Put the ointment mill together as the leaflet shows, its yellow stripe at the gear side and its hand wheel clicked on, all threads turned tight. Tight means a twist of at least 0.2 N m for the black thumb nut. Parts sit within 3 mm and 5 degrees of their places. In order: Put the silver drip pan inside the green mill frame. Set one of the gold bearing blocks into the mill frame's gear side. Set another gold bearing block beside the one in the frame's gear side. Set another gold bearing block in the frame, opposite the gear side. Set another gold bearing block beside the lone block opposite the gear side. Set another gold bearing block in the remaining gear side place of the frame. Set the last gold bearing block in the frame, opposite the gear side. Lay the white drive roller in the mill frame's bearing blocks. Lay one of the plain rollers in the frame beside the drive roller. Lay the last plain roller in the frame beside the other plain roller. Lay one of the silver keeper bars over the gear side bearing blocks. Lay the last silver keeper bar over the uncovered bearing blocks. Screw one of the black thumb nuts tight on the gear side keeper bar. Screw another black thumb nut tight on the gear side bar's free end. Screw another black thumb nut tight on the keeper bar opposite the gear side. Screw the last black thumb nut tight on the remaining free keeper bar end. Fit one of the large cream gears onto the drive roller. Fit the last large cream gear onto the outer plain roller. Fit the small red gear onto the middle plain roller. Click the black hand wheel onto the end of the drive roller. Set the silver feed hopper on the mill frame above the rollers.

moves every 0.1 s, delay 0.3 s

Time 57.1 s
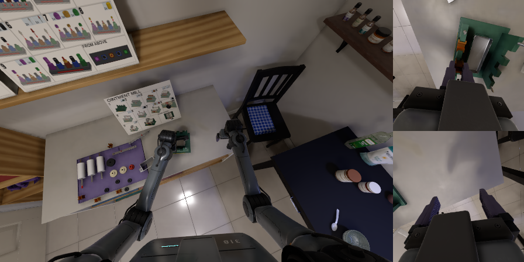C569 R549710314500600500600500506094e562651225 L466709299500600500493500600018e444652212

hold
L499503500
L499506499
L500507499
L500506500501501500500
hold
L500501500500500500500
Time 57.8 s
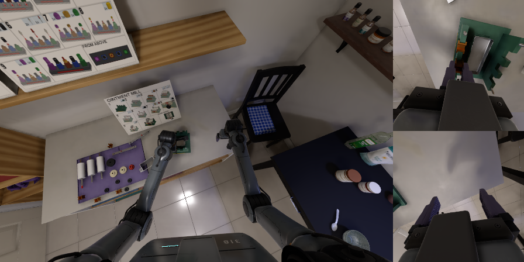C569 R549710314500600500600500506094e562651225 L466711299500600500493500600018e444652211

hold
hold
L500505500
L500510500
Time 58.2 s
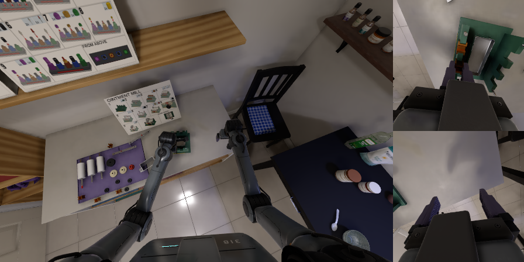C569 R549710314500600500600500506094e562651225 L466713299500600500494500600018e444652211

L500512500
L500511500500500500513
L500507500
hold
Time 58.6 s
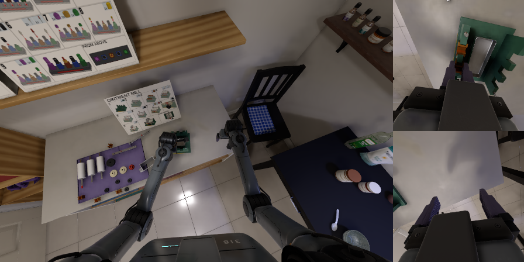C569 R549710314500600500600500506094e562651225 L466715299500600500494500600018e444652211

hold
hold
hold
L500492500
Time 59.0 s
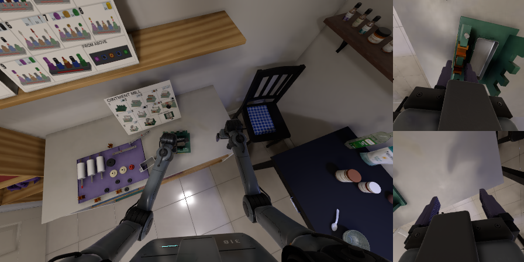C569 R549710314500600500600500506094e562651225 L466718299500600500494500600031e445652212

L499483500
L497474499
L493471496500500500504
L481479490500499500500
L468490484500498500500
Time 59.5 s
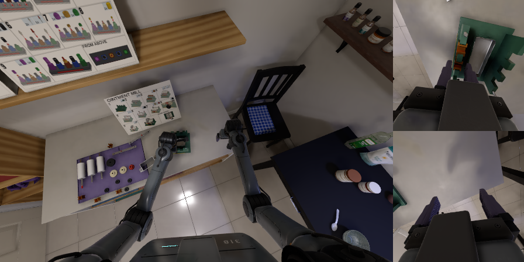C569 R549710314500600500600500506094e562651225 L466713299500600500494500600031e444652211

L457496478499498500500
L450498475500497500500
L448500474500497500500
L448501473500497500500
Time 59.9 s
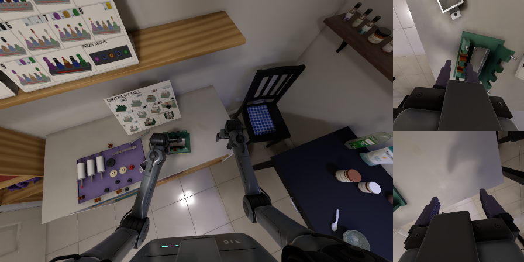C569 R549710314500600500600500506094e562651225 L455705294500600500492500600035e442652206

L448502474500497500500
L448503474499497501500
L448504474499497501500
L448505475
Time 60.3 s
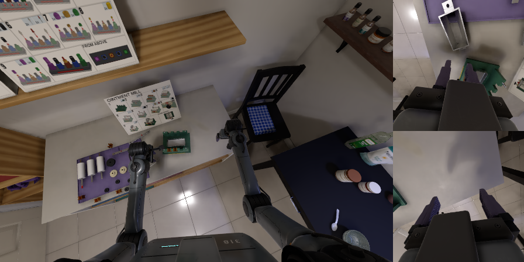C569 R549710314500600500600500506094e562651225 L432705282501600501487499599035e442652193

L448506474500498500500
L448506474500497501500
L448505475500497501500
L448505475500497501500
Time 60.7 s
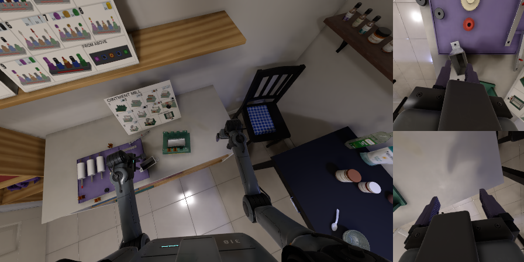C569 R549710314500600500600500506094e562651225 L409707271501600500484500599035e446651188

L449505475500497500500
L448505475500497500500
L447505475500497501500
L447505474499497501500
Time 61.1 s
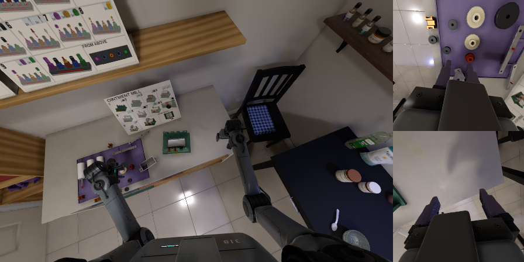C569 R549710314500600500600500506094e562651225 L386709259500600500479500598035e449652193

L448505474499497501500
L448505474500497501500
L448505474500497500500
L448505474500497500500
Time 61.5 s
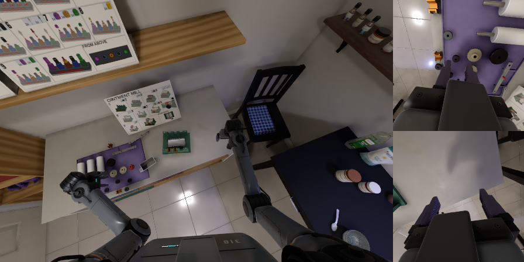C569 R549710314500600500600500506094e562651225 L363712248500600500475500597035e442652201

L448505475
L449505475500498501500
L455504477500497501500
L463505481e464488496
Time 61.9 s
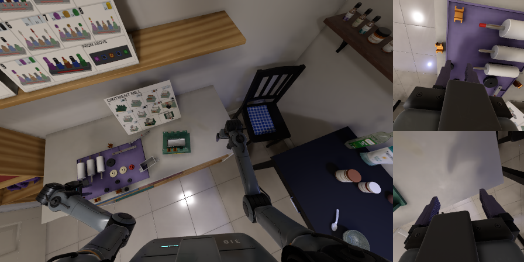C569 R549710314500600500600500506094e562651225 L340714236501600500471500596035e428651206

L477508488499499500500
L490510494
L498508499
hold
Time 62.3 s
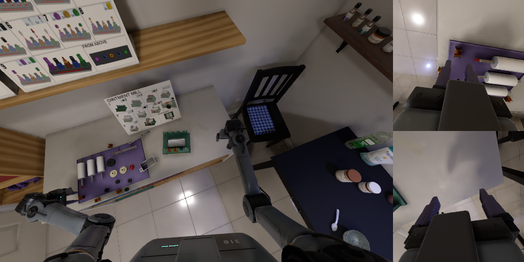C569 R549710314500600500600500506094e562651225 L322717227500600500468500595035e410646207

hold
hold
L500508499500499500500
L499515499500498500500
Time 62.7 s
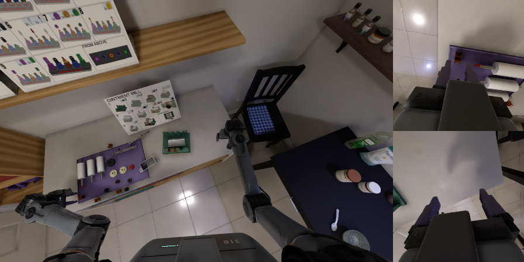C569 R549710314500600500600500506094e562651225 L321719226500600500468500595035e406645206

L499517499
L500516500
L500515500
L500512500
